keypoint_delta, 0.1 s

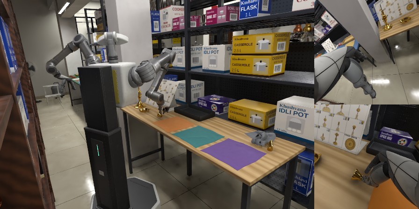R 11 552 1618, -25 91 33, 81 0 59, 0, tips 17 41 133, 17 69 135, 7 46 75, -11 44 67. L -812 327 1746, 0 100 0, -55 0 -84, 104, tips 9 10 133, 25 -112 135, 7 -113 135, -11 -113 131. Base. Camera 597, -2 28 96, 100 6 0

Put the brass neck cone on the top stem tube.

R501499501502499502495499497t500501501i500498500m500501505r500500504 L500500500501499500501499500 B500500500
